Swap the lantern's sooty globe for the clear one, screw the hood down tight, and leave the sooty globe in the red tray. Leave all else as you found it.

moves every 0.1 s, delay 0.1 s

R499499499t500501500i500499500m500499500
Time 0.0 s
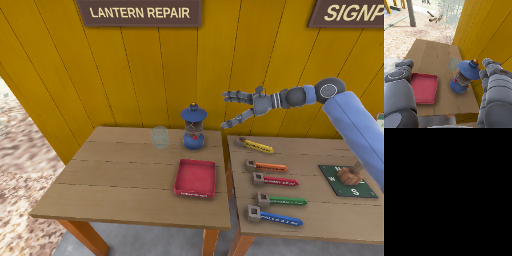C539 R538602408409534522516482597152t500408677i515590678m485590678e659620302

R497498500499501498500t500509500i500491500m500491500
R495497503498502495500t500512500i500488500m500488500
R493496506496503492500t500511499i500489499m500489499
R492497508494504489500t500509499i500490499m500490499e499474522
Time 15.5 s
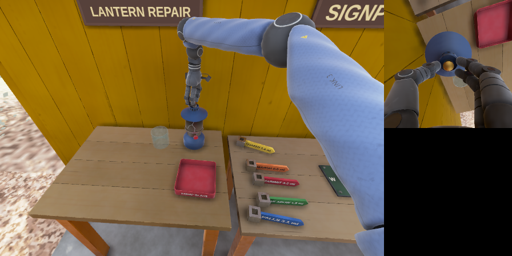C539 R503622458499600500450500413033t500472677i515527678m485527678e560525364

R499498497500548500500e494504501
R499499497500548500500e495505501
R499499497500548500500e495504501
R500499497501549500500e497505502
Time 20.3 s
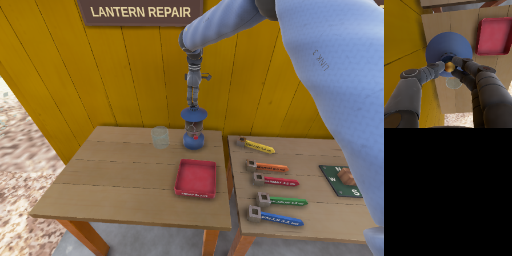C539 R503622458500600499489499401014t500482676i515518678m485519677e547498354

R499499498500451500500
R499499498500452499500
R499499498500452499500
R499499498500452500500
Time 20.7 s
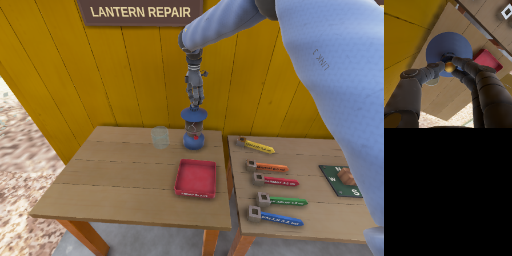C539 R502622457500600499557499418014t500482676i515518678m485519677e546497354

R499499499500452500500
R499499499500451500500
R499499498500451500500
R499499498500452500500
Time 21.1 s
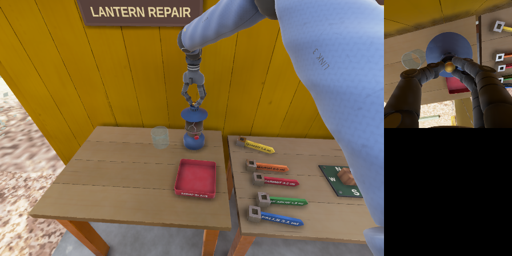C539 R502622457500600500597500476014t500482676i515518678m485519677e546497354

R500499499500452500500
R500498499500452500500
R500498499500451500500
R500498499500451500500
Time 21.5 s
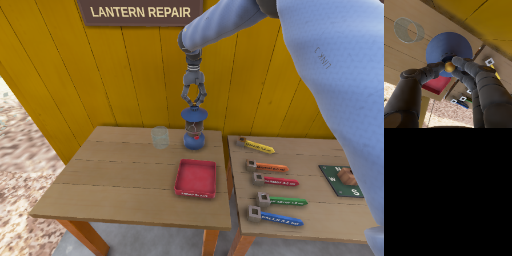C539 R502622457500600500589500546014t500482676i515518678m485519677e547496354

R499497499500458500500
R499497499500476500500
R498498499500492500500
Rt500511496i500493498m500493498
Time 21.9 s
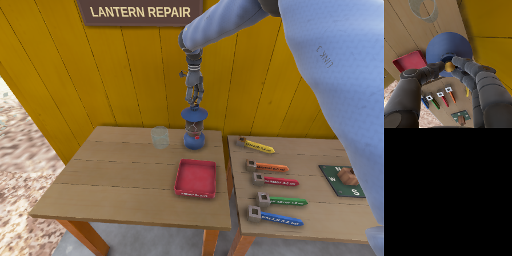C539 R502622456500600500550500587014t500482676i515518678m485519677e547496353

Rt500512495i500492497m500492497
Rt500508497i500495498m500494498
R498497499501501500500t500502499i500498499m500498499
R498496499501503500500t500499500i500501500m500501500
R499497499500507500500t500498500i500502500m500502500
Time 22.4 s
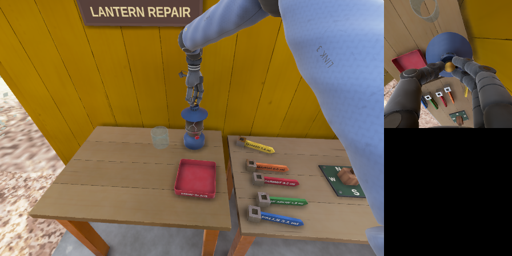C539 R502622456500600500549500587015t500482676i515519678m485520678e547496353

R499497499500515500500t500497500i500503500m500503500e501514507
R498497499500532500500t500494500i500505500m500505500
R499498500500546500500t500492500i500508500m500507500
R499500500500552500500m500507500e506529512
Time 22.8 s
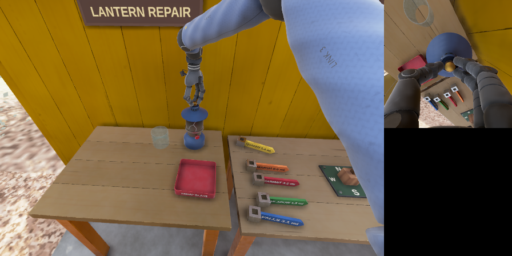C539 R502621456500600500570500572023t500478677i515522678m485524678e550498355

R498500499500552500500i500503500m500502500
R499500499500552499500m500499500
R499499500500552499500i500499500
R498499499500552500500
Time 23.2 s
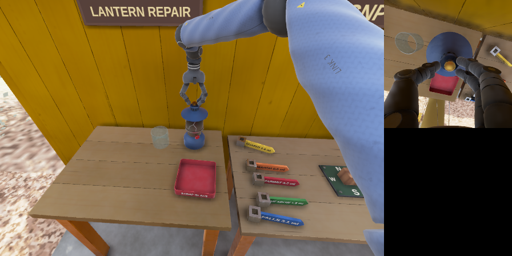C539 R502621457500600500600500502034t500472677i515528678m485529678e554507358

R499499499500552500500
R500499500500553500500
R500500499500553499500
R501499499500552499500
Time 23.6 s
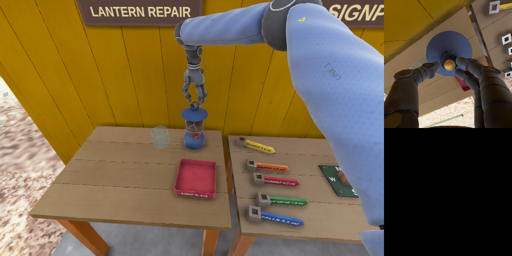C539 R502621457500600500573500431033t500472677i515527678m485527678e557515361

R500500498500552500500
R500499499500552500500
R500499498500552500500
R500499498500550499500
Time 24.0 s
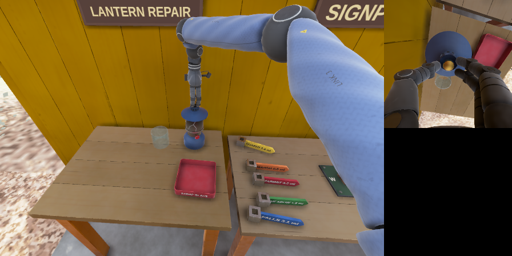C539 R503621458500600499504499400033t500472677i515527678m485527678e558522363

R500500497500548499500e495511502
R500499498500548500500e496506501
R500497498501548500500e497504501
R500499497500548500500e495505501
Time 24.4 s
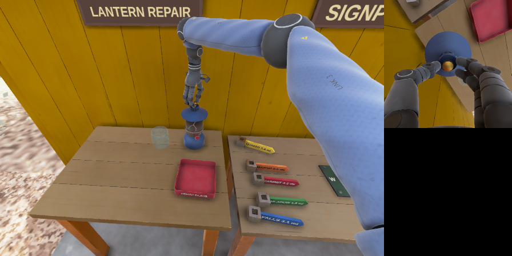C539 R503622457500600500436499423033t500472677i515527678m485527678e560525364

R500499497500547500500
R499499497500547500500e496505501
R499499497500548500500e494503501
R499499497501548500500e494502502
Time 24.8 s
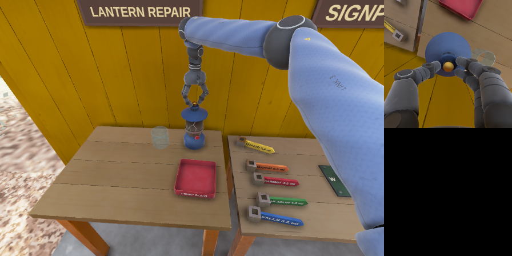C539 R503622457499600500401499483033t500472677i515527678m485527678e561526364

R498499497501548500500e495505502
R499498497500548500500e494505501
R499498498500547500500e492504501
R498499498501547500500e494505502
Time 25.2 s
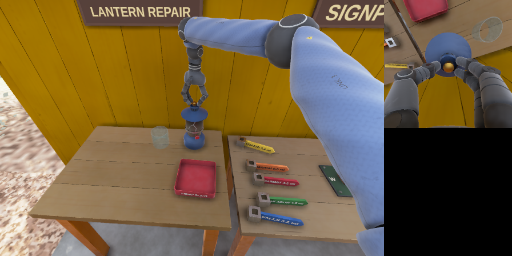C539 R503621456500600500415500552033t500472677i515527678m485527678e562525364

R497499498501548500500e495504501
R498499497500548500500e492504501
R498498498500548500500e492503500
R498499498500548500500e491504501
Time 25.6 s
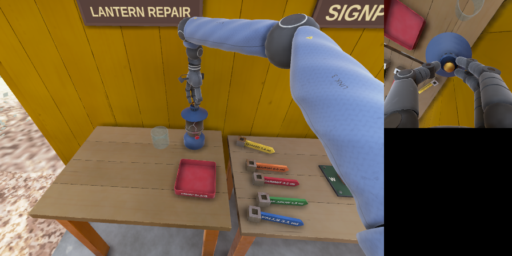C539 R503621456500600500469500595033t500472677i515527678m485527678e562525364

R498499499501547500500e493504501
R498499499501547500500e493504501
R498498499500539500500
R498498498500521500500
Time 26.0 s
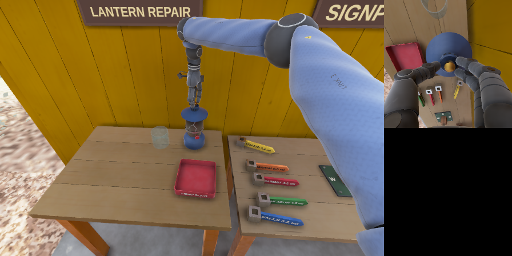C539 R502621456500600500538500593033t500472677i515527678m485527678e561525364

hold
hold
hold
hold
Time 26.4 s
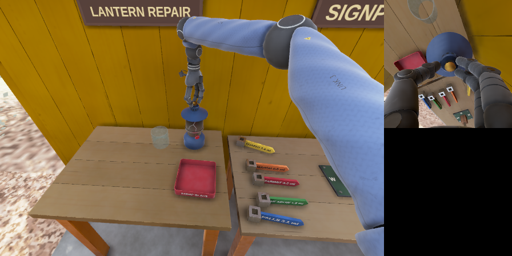C539 R502621456500600500554500584033t500472677i515527678m485527678e561526364

hold
R499500498
hold
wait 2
Rt500507500i500493500m500493500e492498500
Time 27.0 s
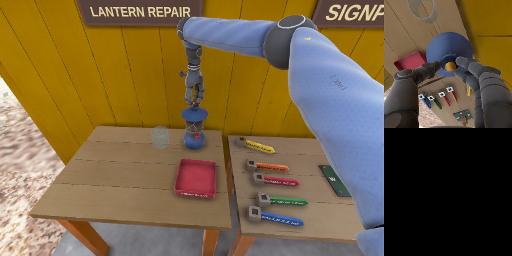C539 R502621456500600500554500584033t500472677i515527678m485527678e561526364

R499499499500499500500t500512500i500488500m500488500
R499498499500498500500t500512500i500488500m500488500
R499498498500497500500t500501499i500499499m500499499
R498498497500495500500t500502498i500498498m500498498
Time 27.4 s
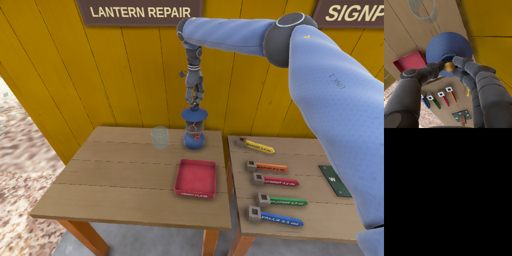C539 R502622456500600500552500585017t500481677i515519679m485520679e561525364

R499499497500493500500t500507496i500494497m500494497
R499499498500485500500t500509496i500492497m500492497
R499499498500476500500i500492497m500492497e492496499
R499499498500464500500t500509497i500491497m500491497
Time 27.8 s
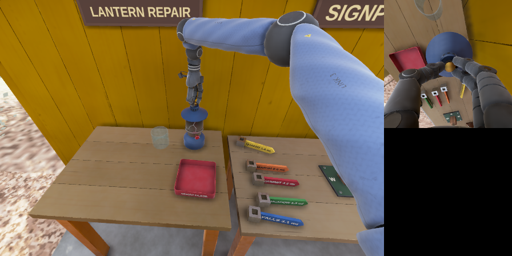C539 R502622456500600500537500593015t500482675i515519677m485520677e561524363

R499499498500454500500
R500499498500448500500e491490498
R500499499500446500500
R500499499500445500500
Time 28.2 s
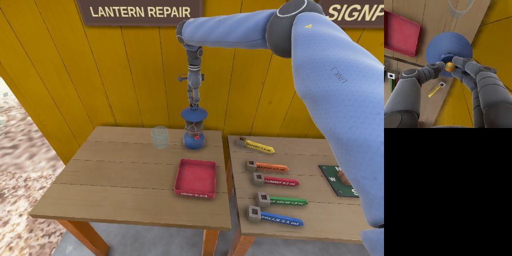C539 R503622456500600500469500595014t500483675i515519677m485519677e560518362

R499499499500445500500e487488497
R499499499500446500500
R499499499500446500500
R499499500500446500500e485487495
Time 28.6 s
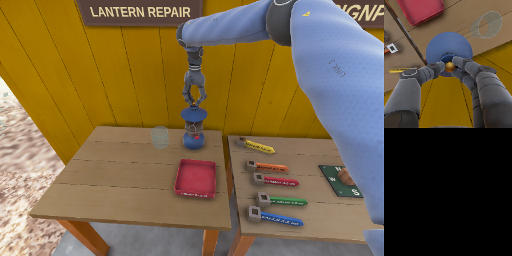C539 R503622457499600500410499544014t500482675i515518677m485519677e558511360

R499499500500446500500
R499499500500445500500
R499499500500446500500
R499499500500448500500
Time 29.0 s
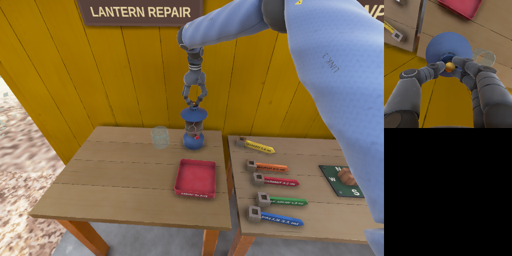C539 R503622457499600499406499465014t500482675i515518677m485519677e553504357

R498499499500449500500
R498499499501451500500
R498499499501452500500
R499499498500453500500
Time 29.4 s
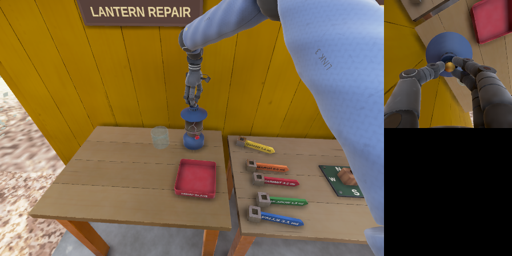C539 R503622457500600500455499411014t500482675i515518677m485519677e548498354

R498499499500453500500
R498499499500453500500
R498499499500452500500
R499499499500451500500
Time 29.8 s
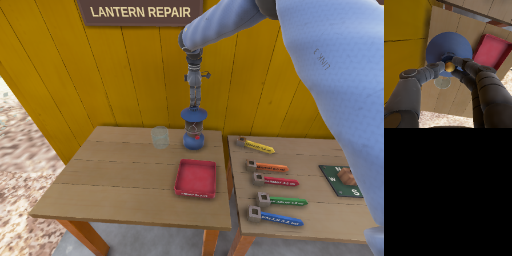C539 R502622457500600499523499403014t500482675i515518677m485519677e547497354

R499499499501451500500
R499499498501451500500
R499499498500451499500
R499499499500451499500
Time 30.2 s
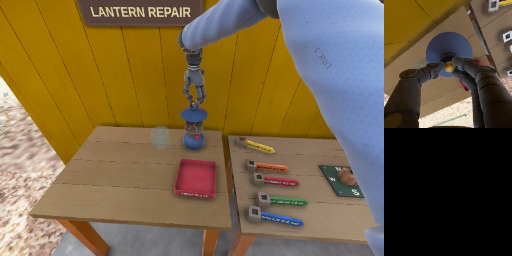C539 R502622457500600500582500443014t500482675i515518677m485519677e547497354

R499499499500450500500
R500499499500450500500
R499499498500451500500
R499499498500451500500
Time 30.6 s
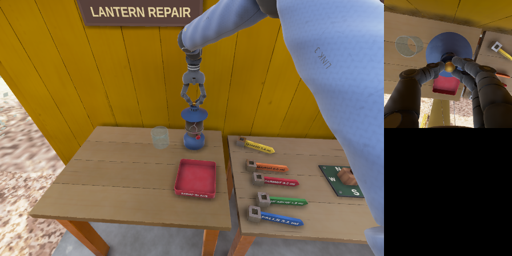C539 R502622457500600500599500513014t500482675i515518677m485519677e546496354

R499498498500451500500
R499498499500450500500
R499498499500452500500
R499498499500469500500
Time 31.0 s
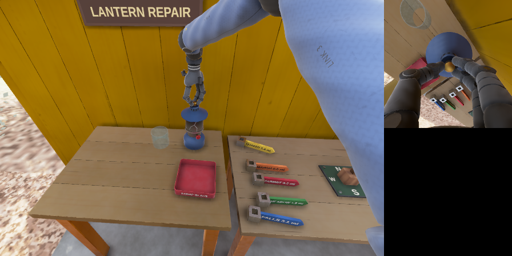C539 R502622456500600500565500576014t500482675i515518677m485519677e547496354

R499498499500488500500
R498498499
hold
Rt500508497i500495498m500494498
R498497499501502500500t500503499i500498499m500498499
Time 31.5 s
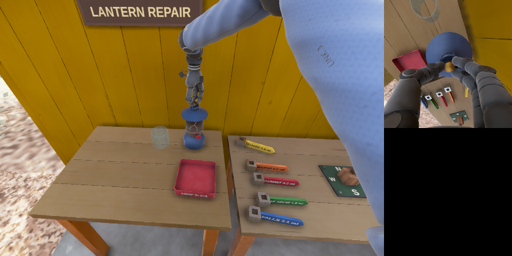C539 R502622456500600500549500587014t500482675i515518677m485519677e547496353

R498497499501503499500t500499500i500501500m500501500
R498497499500506499500t500498500i500502500m500502500
R498497499500511500500t500497500i500503500m500503500e501512506
R498498499500526500500t500496500i500504500m500504500
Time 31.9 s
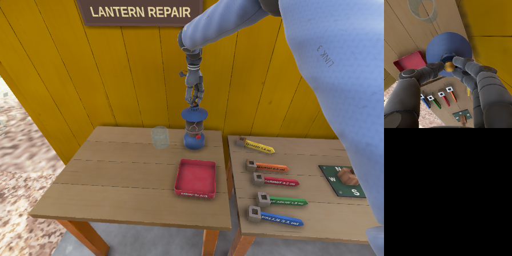C539 R502621456500600500555500583018t500480676i515520677m485521678e547496353

R500499499500542500500t500493500i500506500m500505500
R499499499500551500500t500494501m500505500e508528512
R499499500501552500500m500503500
R499500500500552500500t500498500m500501500
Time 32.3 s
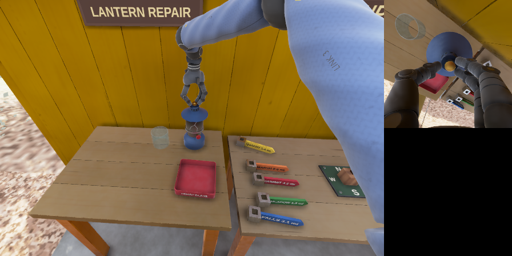C539 R502621457500600500593500536030t500474676i515526677m485527678e552502357

R499499500500552500500t500498500
R498499499500552499500t500499500
R499499499500552499500
R499500499500553500500
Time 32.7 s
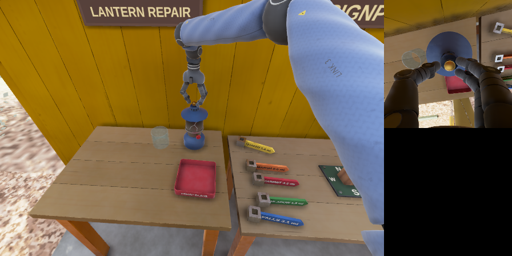C539 R502621457500600500592500460033t500472676i515527678m485527678e555510360

R500499500500553500500
R501499499500552500500
R500499498500552500500
R500499498500552500500
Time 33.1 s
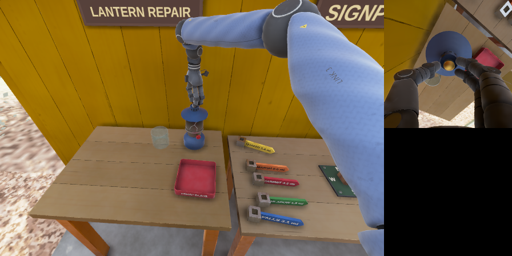C539 R502621457500600500537500407033t500472676i515527678m485527678e558518362

R500500498500552499500
R500499498500550499500
R500499498500549500500e495513503
R500499498500548500500e495507501
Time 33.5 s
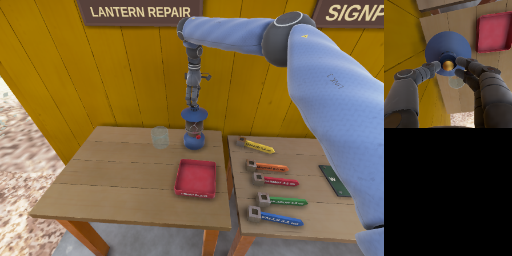C539 R503621457500600500463500407033t500472676i515527678m485527678e560524364

R500499498500548500500
R500498497500547500500e495505501
R500499497500547500500e495504501
R499498497501548500500e495503502
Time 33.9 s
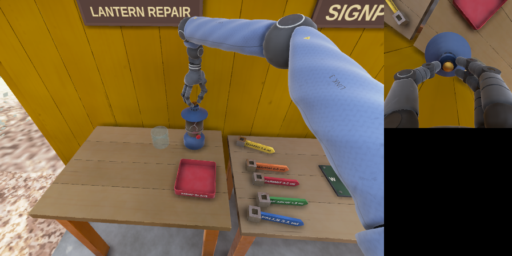C539 R503621457499600500412499453033t500472676i515527678m485527678e561525364

R499499497500548500500e495504501
R499499497500547500500e495504501
R499499498500547500500e494504501
R499499497501548500500e496505502
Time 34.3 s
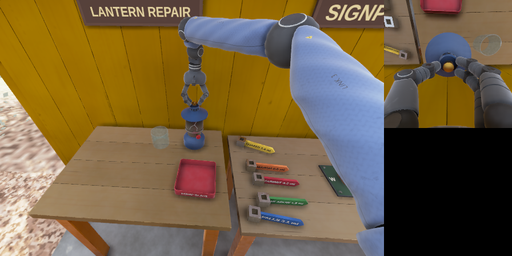C539 R503621456499600500402499522033t500472676i515527678m485527678e562525364

R498499497501548500500e495505502
R498498497500548500500e493504501
R498498498500547500500e492504501
R498499498500547500500e493504501
